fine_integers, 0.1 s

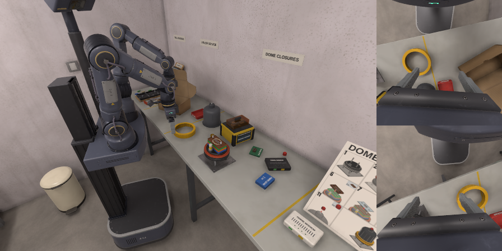R 326 -171 1026, 0 0 -100, 0 100 0, 100. L 376 99 1061, 1 0 -100, -1 100 0, 100. Base. Camera 254 -995 1548, 16 83 -54, 97 -23 -7
32562,-17078,102618,-77,31390,22,10028,37585,9880,106071,-189,31361,-14,10028,0,0,0

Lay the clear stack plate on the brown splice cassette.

32537,-17039,102631,-80,31392,31,10028,37560,9916,106076,-188,31351,-12,10028,-1157,5592,-350
